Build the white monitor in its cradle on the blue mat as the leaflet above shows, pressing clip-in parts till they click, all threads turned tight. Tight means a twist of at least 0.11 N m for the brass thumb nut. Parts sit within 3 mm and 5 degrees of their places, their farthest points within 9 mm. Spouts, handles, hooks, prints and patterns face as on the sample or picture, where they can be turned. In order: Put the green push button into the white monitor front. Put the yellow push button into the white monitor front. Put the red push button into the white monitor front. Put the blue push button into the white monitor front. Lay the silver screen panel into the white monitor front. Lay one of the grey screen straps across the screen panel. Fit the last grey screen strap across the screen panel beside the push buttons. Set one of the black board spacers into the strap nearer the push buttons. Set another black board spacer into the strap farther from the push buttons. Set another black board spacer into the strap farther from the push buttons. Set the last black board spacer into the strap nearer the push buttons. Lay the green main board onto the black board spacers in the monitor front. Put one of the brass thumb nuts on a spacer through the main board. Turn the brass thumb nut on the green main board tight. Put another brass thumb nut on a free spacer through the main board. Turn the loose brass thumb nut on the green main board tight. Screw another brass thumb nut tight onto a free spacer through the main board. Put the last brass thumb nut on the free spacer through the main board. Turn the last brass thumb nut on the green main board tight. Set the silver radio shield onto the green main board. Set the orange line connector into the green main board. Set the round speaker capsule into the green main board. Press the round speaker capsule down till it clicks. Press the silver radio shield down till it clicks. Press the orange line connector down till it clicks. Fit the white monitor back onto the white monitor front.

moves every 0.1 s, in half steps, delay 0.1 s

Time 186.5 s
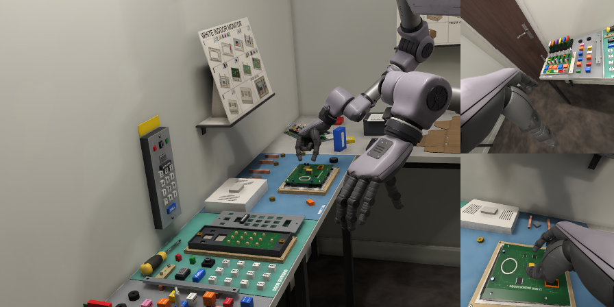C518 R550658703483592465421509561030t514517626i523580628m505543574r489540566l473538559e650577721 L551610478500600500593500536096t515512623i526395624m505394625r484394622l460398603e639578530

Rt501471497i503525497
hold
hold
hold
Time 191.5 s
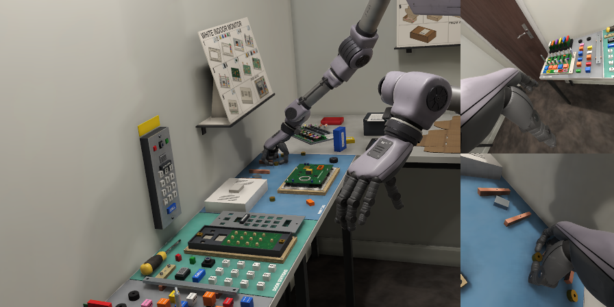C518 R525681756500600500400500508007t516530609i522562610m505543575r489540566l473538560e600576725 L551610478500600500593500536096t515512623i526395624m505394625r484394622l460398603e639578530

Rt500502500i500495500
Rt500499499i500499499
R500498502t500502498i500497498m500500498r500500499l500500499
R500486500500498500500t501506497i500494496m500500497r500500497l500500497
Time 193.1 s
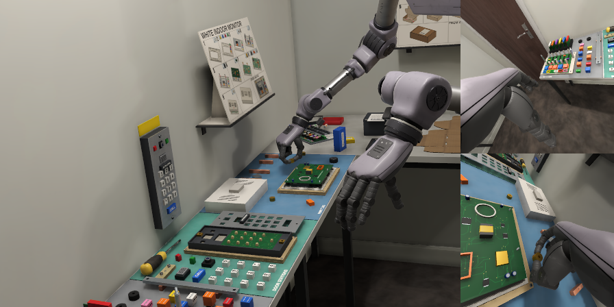C518 R539669721500600501413500451004t515532608i522558609m505544564r488541557l473539552e625572736 L551610478500600500593500536096t515512623i526395624m505394625r484394622l460398603e639578530

R527484424498462500500
R529486424498462500500t501508498r500501499l500501499
R529488426498464500500
R527486424500464498500
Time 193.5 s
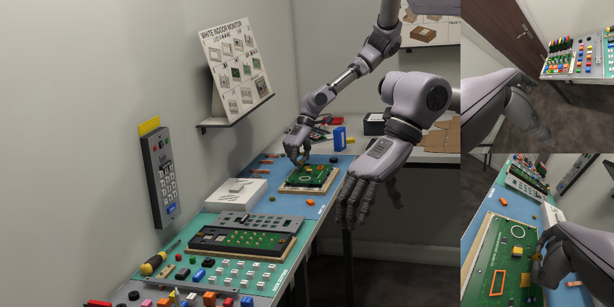C518 R545666705499600500429500429004t515532608i522558609m505544563r488542556l472540551e628573734 L551610478500600500593500536096t515512623i526395624m505394625r484394622l460398603e639578530

R527484422500462498500
R527484422498462500500
R527488426498466500500
R523494439500472498500
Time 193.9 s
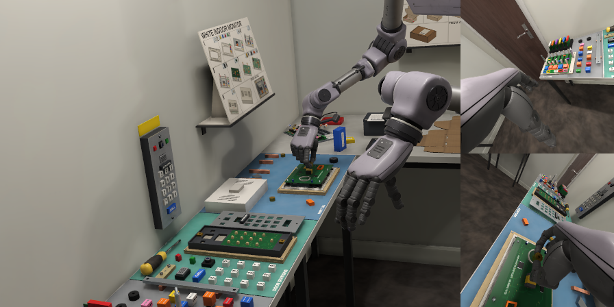C518 R551663689499600500451500413004t515532608i522558610m505544563r488543556l472540551e631577728 L551610478500600500593500536096t515512623i526395624m505394625r484394622l460398603e639578530

R517502454500476498500
R509518473498484500500
R506532483498492500500
R503536492500496500500
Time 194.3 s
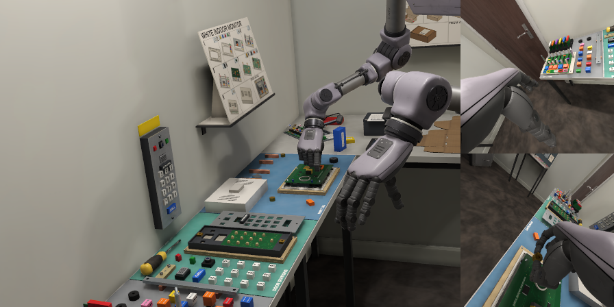C518 R555665680500600500465500406004t515532608i522558610m505544563r488543556l472540551e631582721 L551610478500600500593500536096t515512623i526395624m505394625r484394622l460398603e639578531

R500532498
R500520502
R500508500
hold
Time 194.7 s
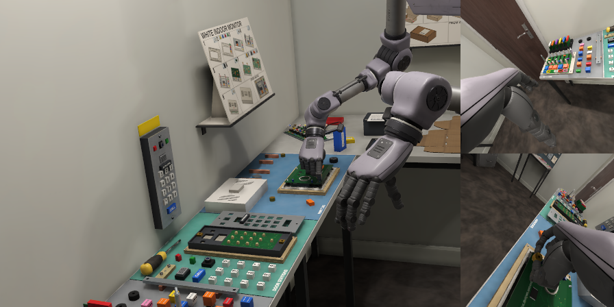C518 R555670679500600500466500406004t515532608i522558610m505544563r488543556l472540551e630584718 L551610478500600500593500536096t515512623i526395624m505394625r484394622l460398603e639578531

hold
hold
R502502500
R502504500
R502508500
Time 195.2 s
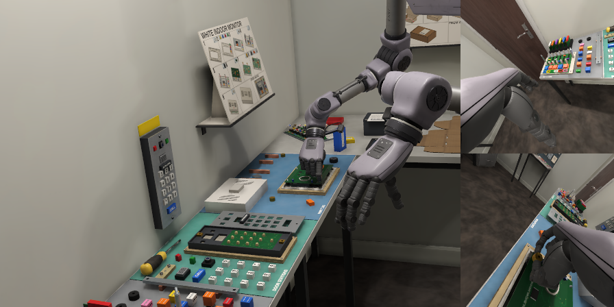C518 R555671679500600500466500406004t515532608i522558610m505544563r488543556l472540551e630584717 L551610478500600500593500536096t515512623i526395624m505394625r484394622l460398603e639578530

R500508498
R500506498
R500504500
hold
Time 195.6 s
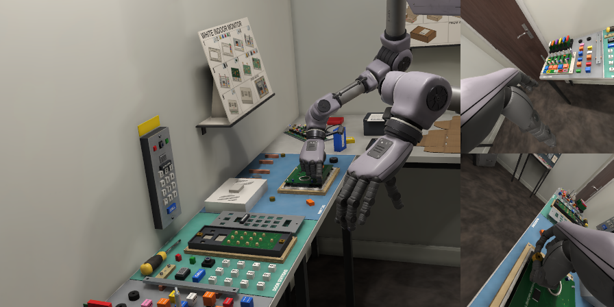C518 R555672679500600500466500406004t515532608i522558610m505544563r488543556l472540551e630584716 L551610478500600500593500536096t515512623i526395624m505394625r484394622l460398603e639578530

hold
hold
R500500502500514500500
R500500502500532500500
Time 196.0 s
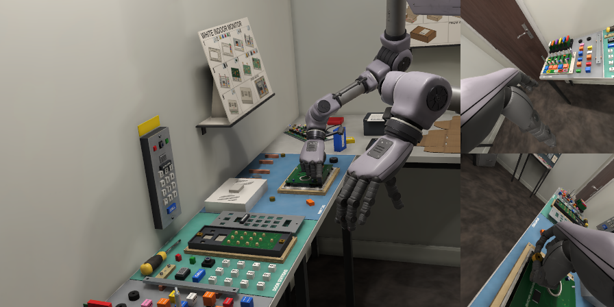C518 R555672679500600500462500407004t515532608i522558610m505544563r488543556l472540551e631584716 L551610478500600500593500536096t515512623i526395624m505394625r484394622l460398603e639578530

R502500500500550498500
R502500500500562498500
R502500502500568500500
R502500502502570502500
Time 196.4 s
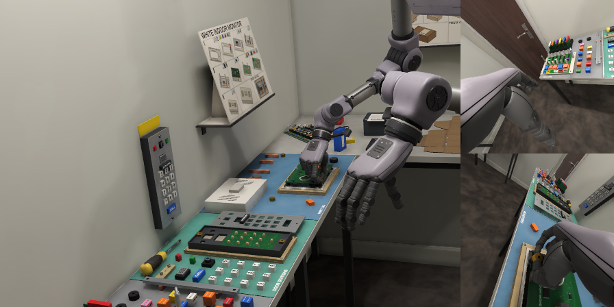C518 R555672679500600499428500431004t515532608i522558610m505544563r488543556l472540551e640585711 L551610478500600500593500536096t515512623i526395624m505394625r484394622l460398603e639578530

R500502502502570500500
R502502500502568500500
R502500500502560500500
R502500498500548502500
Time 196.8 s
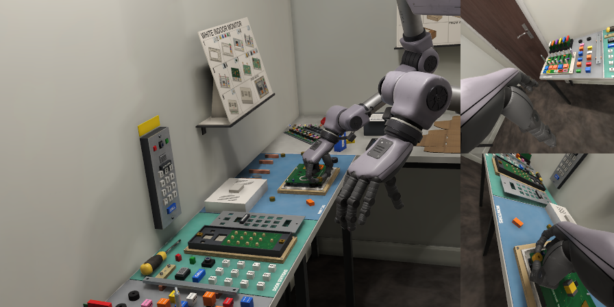C518 R555672680501600500404501473004t515532609i522558610m505544563r488543556l472540551e648586700 L551610478500600500593500536096t515512623i526395624m505394625r484394622l460398603e639578530

R500500500500526502500
hold
hold
Rt502506497i499493496
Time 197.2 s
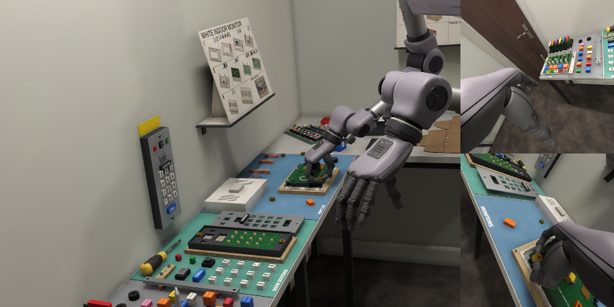C518 R555672680500600500401500484004t515532608i522558610m505544563r488543556l472540551e649586697 L551610478500600500593500536096t515512623i526395624m505394625r484394622l460398603e639578530

Rt501502499i500498499
Rt500499500i500501500
hold
Rt500499500i500501500
Rt500499500i500501500
Rt500497500i500503500
hold
Rt500499500i500503500m500500502r500499502l500499501
Rt500501500m500499506r500499505l500499504
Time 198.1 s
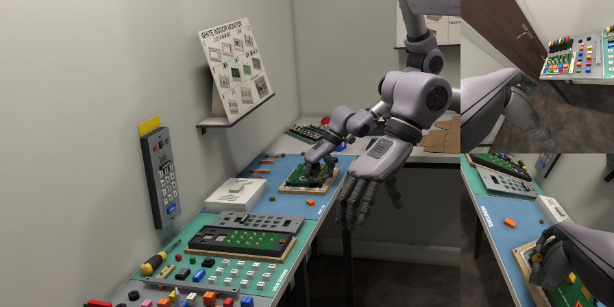C518 R555672680500600500401500484010t515528609i522562610m505544563r488543556l472540551e649586697 L551610478500600500593500536096t515512623i526395624m505394625r484394622l460398603e639578530

Rt501502500r500499505l500499504
Rm500500506r500499506l500499505
Rm500500506r500499505l500499504
R500498500500498500500l500499504
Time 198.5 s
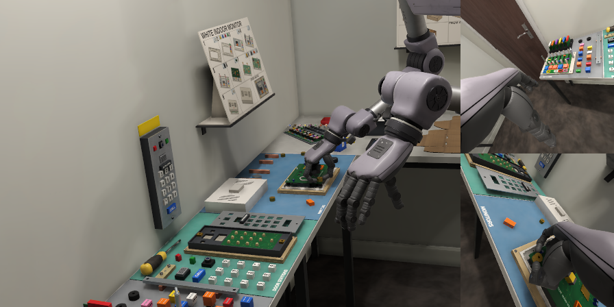C518 R555672680500600500401500484009t515529609i522563610m505544570r489541563l473539556e649586697 L551610478500600500593500536096t515512623i526395624m505394625r484394622l460398603e639578530

R500498500500490500500
R500500500500464500500
R500500502500434500500
R500500502500416500500
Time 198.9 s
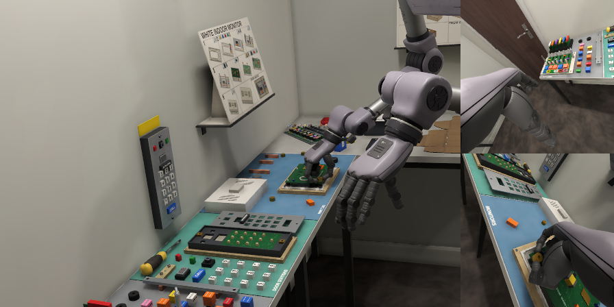C518 R555672679500600500406500467009t515530609i522563610m505543574r489540565l473538559e647586703 L551610478500600500593500536096t515512623i526395624m505394625r484394622l460398603e639578530

R498498500500412500500r500500501
R499496494498442500500
R499496490498476500500
R506502481m500500501
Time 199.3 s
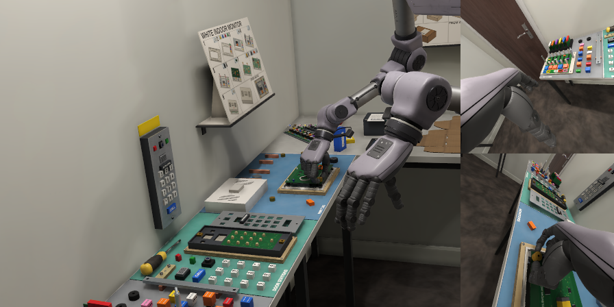C518 R555672679499600500433500426009t516530609i522563610m505543574r489540566l473538559e639584712 L551610478500600500593500536096t515512623i526395624m505394625r484394622l460398603e639578530

R509502477
R518500498
R524500529
R504500536
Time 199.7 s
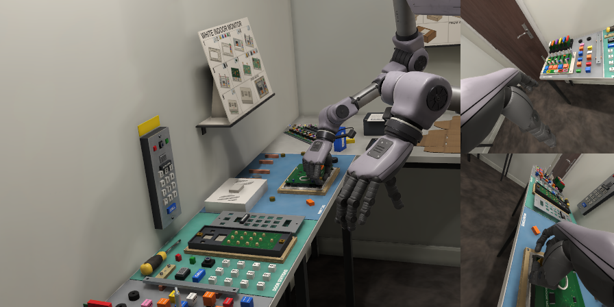C518 R558672678500600500433500425009t516530609i522563610m505543574r489540566l473538559e642584713 L551610477500600500593500536096t515512623i526395624m505394625r484394622l460398603e639578530

R480500518
R467500514
R463498527
R471500508
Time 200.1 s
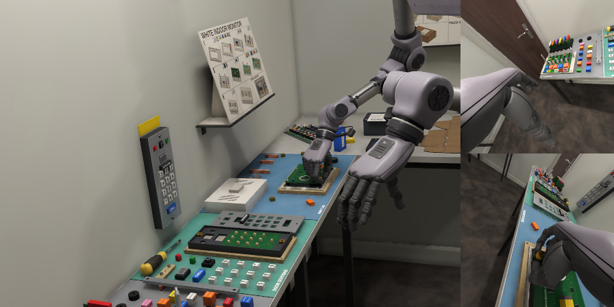C518 R555672682499600500433499425010t516530609i523566611m505543574r489540566l473538559e637583716 L551610477500600500593500536096t515512623i526395624m505394625r484394622l460398603e639578530

R476502471500500498500i500497499
R495500462
R518498482
R533502488
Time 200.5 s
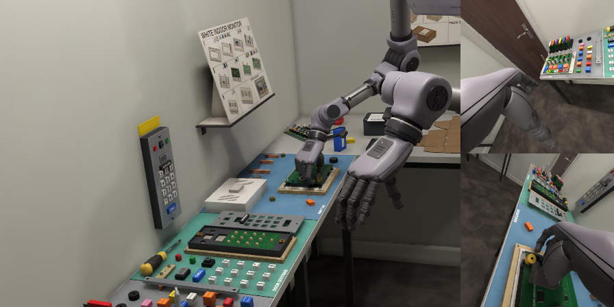C518 R552672679500600500434500425009t514529609i522563610m505543574r489540566l473538559e637585712 L551610478500600500593500536096t515512623i526395624m505394625r484394622l460398603e639578530

R532502478
R526500497t502502499
R524500529t502503499
R506500536t500501499
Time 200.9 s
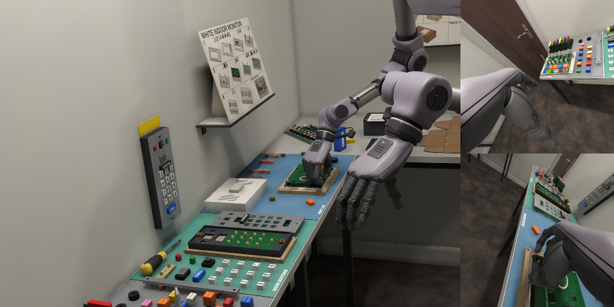C518 R558672678500600500433500425008t516530609i522562610m505543574r489540566l473538559e641584713 L551610477500600500593500536096t515512623i526395624m505394625r484394622l460398603e639578530

R482500516
R467500512t499500500
R463498525i500502501
R461498513
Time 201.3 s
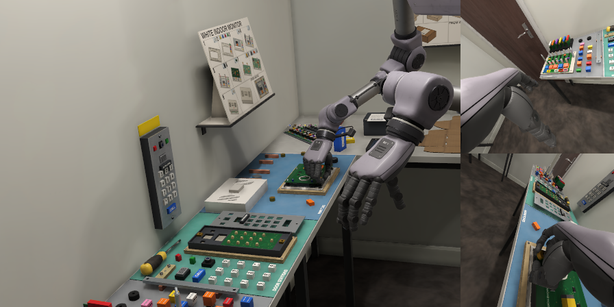C518 R556672681500600499434500425009t515530608i522565610m505543574r489540566l473538559e637583716 L552609477500600500593500536096t515512623i526395624m505394625r484394622l460398603e639578530

R475500475
R495500462
R518500482
R533502488t502501500
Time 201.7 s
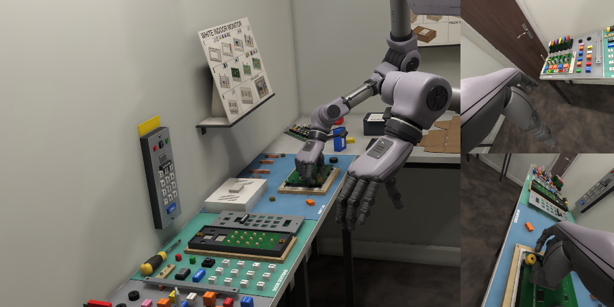C518 R552672679500600500434500425009t513529609i522563610m505543575r489540566l473538559e637585711 L551610478500600500593500536096t515512623i526395624m505394625r484394622l460398603e639578530

R532502478
R526500497t503502499
R524500529t502503499
R506500536t500501500
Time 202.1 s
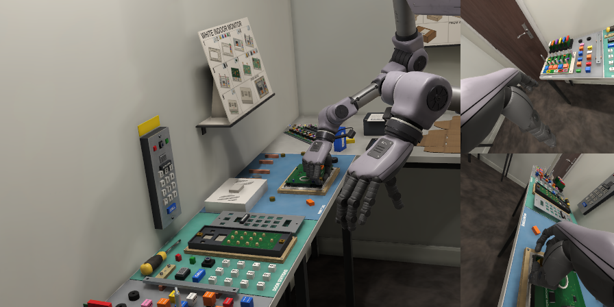C518 R558672678500600500433500425008t516530608i522563610m505543575r489540566l473538559e641584713 L551610477500600500593500536096t515512623i526395624m505394625r484394622l460398603e639578530

R482500516
R467500512
R463498525
R467498508
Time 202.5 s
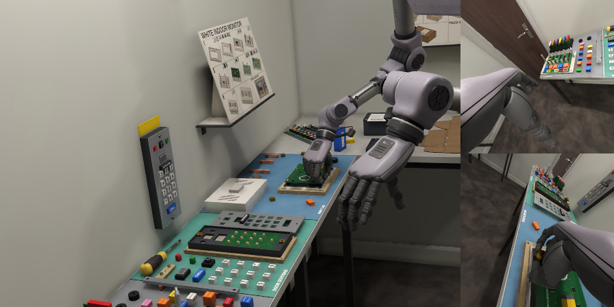C518 R555673682500600500433500425009t516530609i523565610m505543575r489540566l473538559e637583716 L551610477500600500593500536096t515512623i526395624m505394625r484394622l460398603e639578530

R477500473i500497499
R496500464
R518500482
R533502486
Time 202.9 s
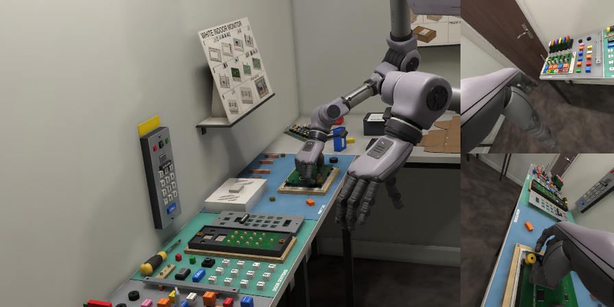C518 R552672679500600500434500425009t514529609i522563610m505543575r489540566l473538559e637585712 L551610478500600500593500536096t515512623i526395624m505394625r484394622l460398603e639578530

R531502476
R526500497t503502499
R524500529
R506500536t500501499
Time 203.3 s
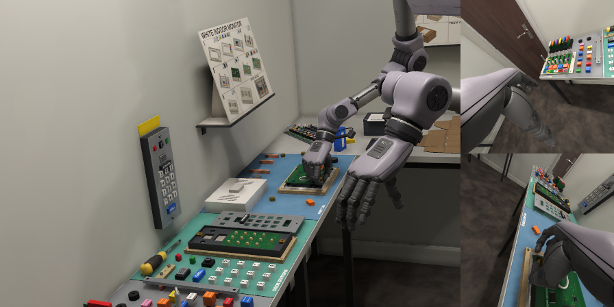C518 R558673678500600500433500425008t516530609i522562609m505543575r489540566l473538559e641584713 L551610477500600500593500536096t515512623i526395624m505394625r484394622l460398603e639578530

R482500518
R469500514t499500500
R463498525i500502501
R463498512
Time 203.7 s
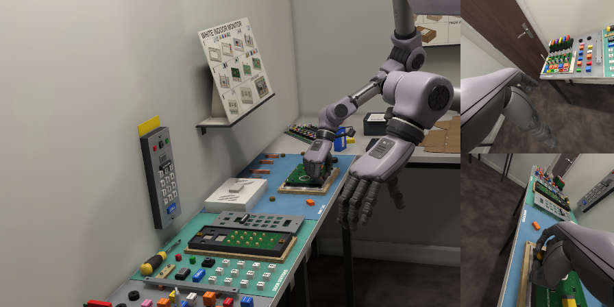C518 R555673681500600499434500425009t516530608i523565610m505543575r489540566l473538559e637583716 L552609477500600500593500536096t515512623i526395624m505394625r484394622l460398603e639578530

R475500475i500498499
R495502462i500499500
R516500482
R524500497
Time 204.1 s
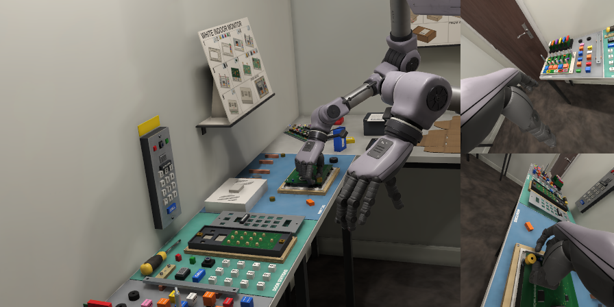C518 R552672679500600500434500425009t513529608i522563610m505543575r489540566l473538559e637585712 L551610478500600500593500536096t515512623i526395624m505394625r484394622l460398603e639578530

Rt503501500
hold
R500500498
Rt502503499
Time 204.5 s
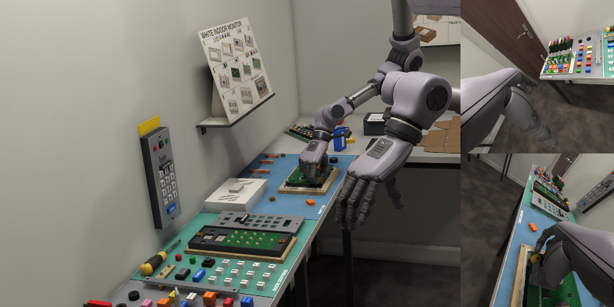C518 R554673679500600500434500425010t515528609i522563610m505543575r489540566l473538559e638585712 L551610478500600500593500536096t515512623i526395624m505394625r484394622l460398603e639578530

R509500487t502503499
R517502478
R526502497t502504499
R526500529
